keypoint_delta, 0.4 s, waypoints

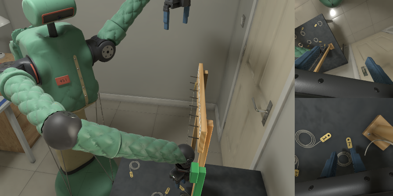R 148 950 612, 0 100 0, 77 0 64, 32. L 122 308 968, 0 100 0, 74 0 67, 110. Camera 1013, -1 59 81, 100 1 0

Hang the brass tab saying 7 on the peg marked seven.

R503501501499501499500501499 L500500500501500501501500501
